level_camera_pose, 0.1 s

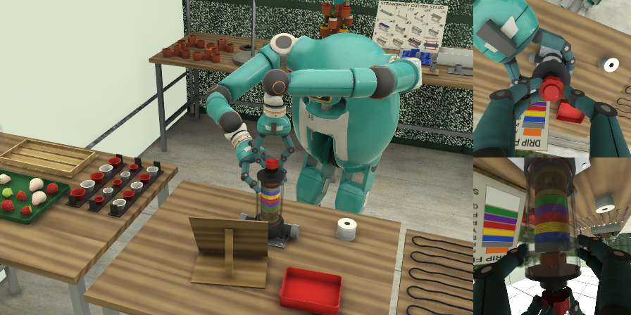R 99 797 1277, 49 50 -71, 82 1 57, 72, tips 0 -45 145, 12 45 146, -12 45 147. L 104 719 1273, -1 100 0, 100 1 -9, 29, tips 0 24 145, 12 -22 146, -12 -22 147. Base. Camera 975, 0 49 87, 100 -1 0
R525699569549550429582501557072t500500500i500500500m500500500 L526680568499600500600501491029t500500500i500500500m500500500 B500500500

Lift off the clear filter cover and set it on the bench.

R525699569549550429582501557058t500526496i500478498m500479498 L527676569499600500600501490015t500477491i500516494m500518494
